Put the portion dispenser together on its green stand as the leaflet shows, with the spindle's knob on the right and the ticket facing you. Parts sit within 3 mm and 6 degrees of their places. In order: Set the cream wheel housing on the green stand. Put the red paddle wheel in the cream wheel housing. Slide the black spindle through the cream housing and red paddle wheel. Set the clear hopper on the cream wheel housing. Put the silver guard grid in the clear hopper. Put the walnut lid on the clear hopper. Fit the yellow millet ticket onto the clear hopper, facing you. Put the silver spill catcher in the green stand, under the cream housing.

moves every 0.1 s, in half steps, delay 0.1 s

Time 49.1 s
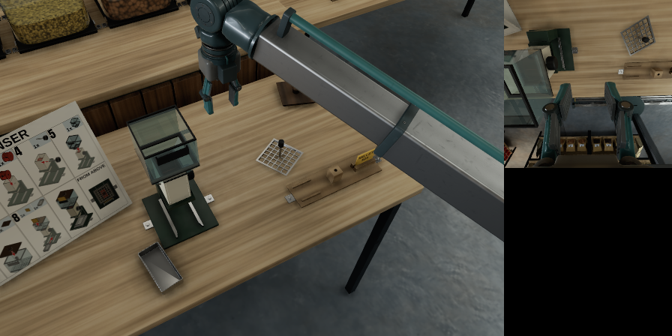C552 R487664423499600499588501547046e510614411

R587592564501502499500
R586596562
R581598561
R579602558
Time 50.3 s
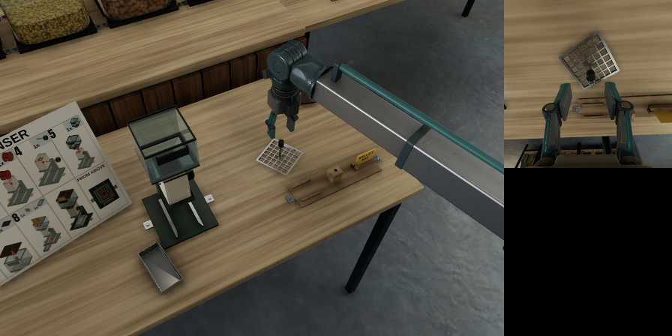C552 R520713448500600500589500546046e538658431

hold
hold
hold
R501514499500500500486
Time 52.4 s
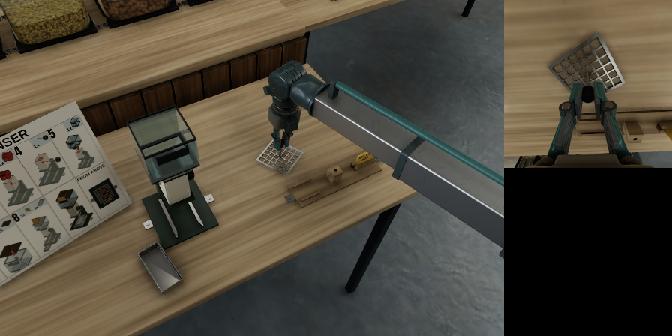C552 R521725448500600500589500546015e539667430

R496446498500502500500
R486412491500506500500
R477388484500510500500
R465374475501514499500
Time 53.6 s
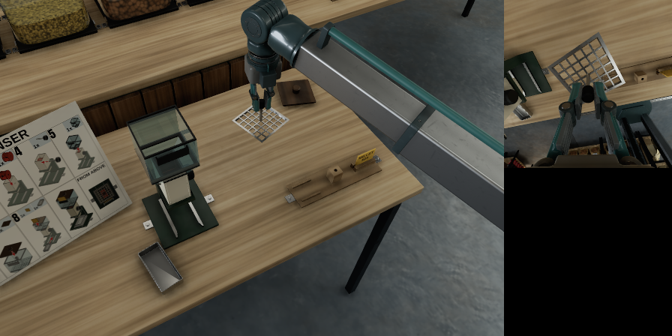C552 R503671436501600503597499526015e522619418

R434384452500518500500
R430388451503518500500
R427392448503516500500
R420398443503516500500
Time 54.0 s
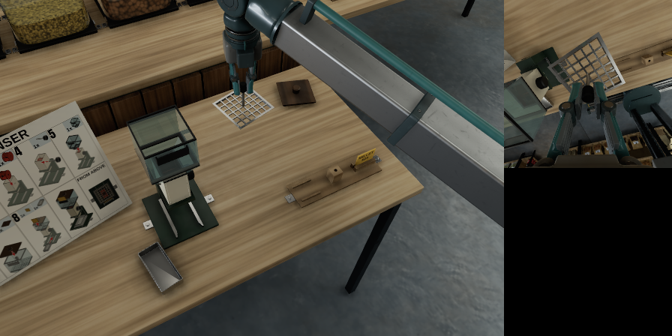C552 R492653428501600504599498516015e511602411

R416404439503516500500
R407416433503516500500
R401430429503516500500
R394450424501516501500
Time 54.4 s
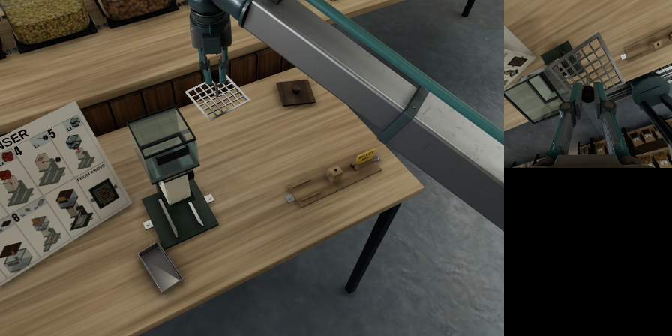C552 R477638417502600506600498507015e497589402

R389470423501516501500
R392494423501514501500
R399518427500510500500
R424540445500506500500
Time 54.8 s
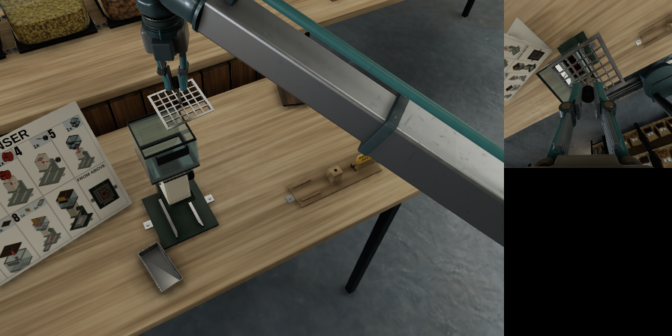C552 R460635405502600507600498499015e480587390

R453550467
R478540485
R493522496
hold
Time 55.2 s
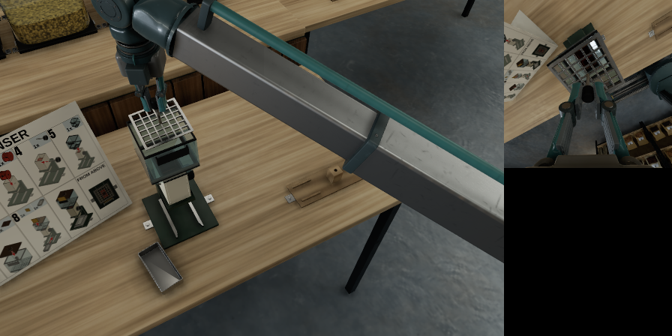C552 R454642401502600506600498498015e474593387

hold
hold
R500504500
R500508500
R500512500
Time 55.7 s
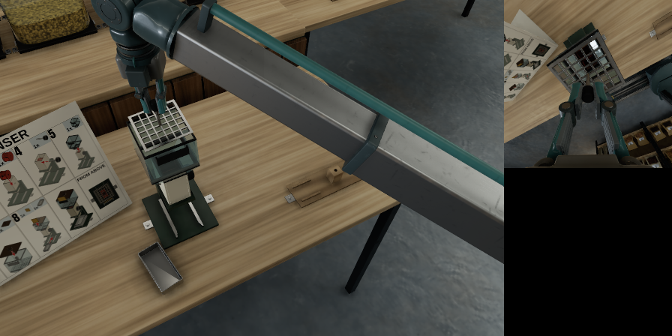C552 R454643400502600506600498498015e474593387

R499510499
R499506496
R499504493
R499508496496500501500
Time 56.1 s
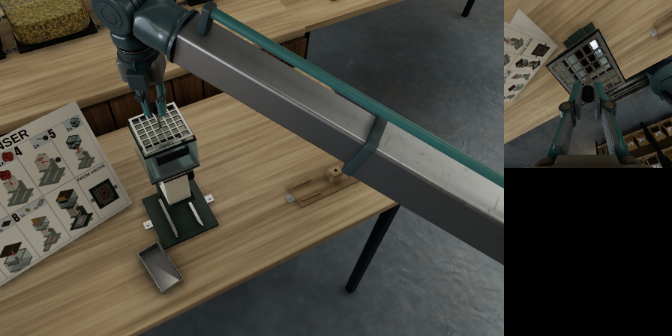C552 R453644400502600506600498498015e474595386

R500514500493500501500
hold
hold
R501502501
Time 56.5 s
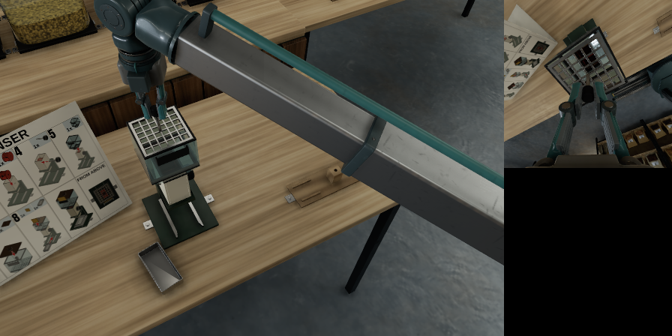C552 R453646400501600503600499498015e474596388

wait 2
R500500500
R500502500
R501512501496500501500
R503526506494500503500
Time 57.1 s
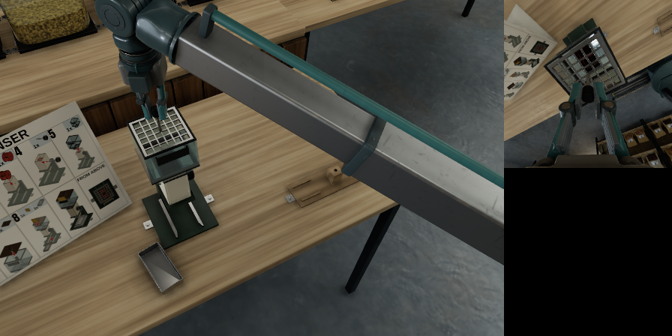C552 R453647400501600503600499498015e474597388

R503544506494500503500
R501558504
R500568500
R500572500
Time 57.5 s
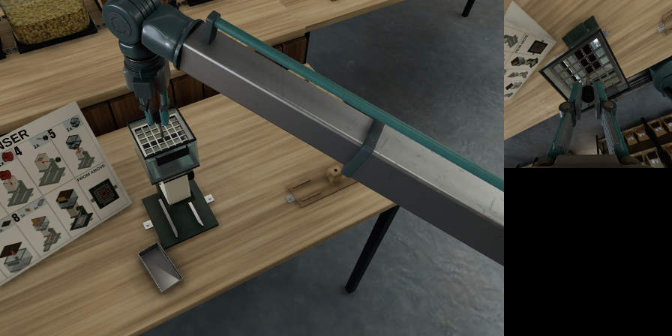C552 R454654401500600500600500498015e475604390

R500566500
R500552500
R500536500
R501524499
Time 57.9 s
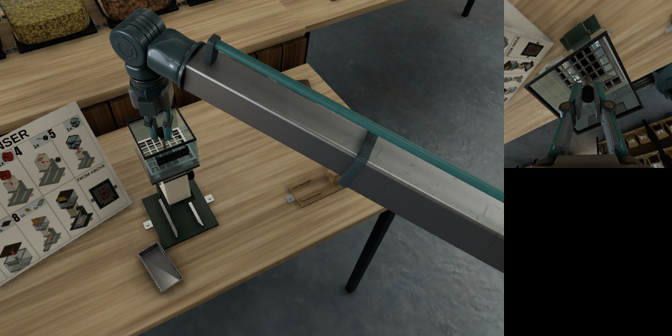C552 R454664401500600500600500498015e476613390

R500512500
R500506500
hold
R500500500
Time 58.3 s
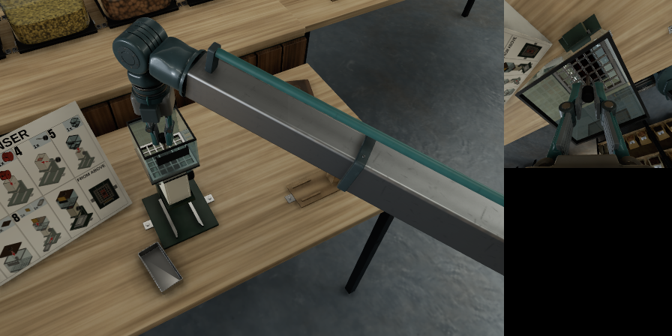C552 R454667401500600500600500498015e476615390

hold
hold
R500500500500500500516
hold
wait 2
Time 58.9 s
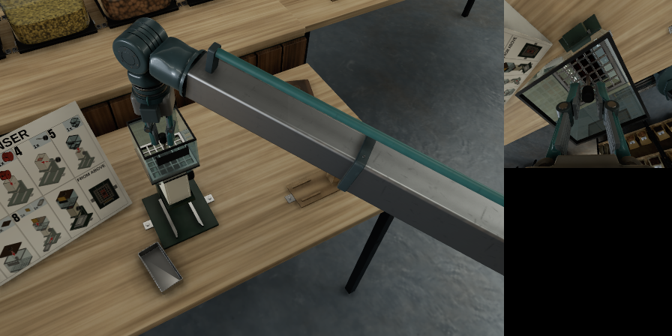C552 R454667401500600500600500498031e476615390

hold
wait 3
R500476500
R500452500
R501426501500498500500
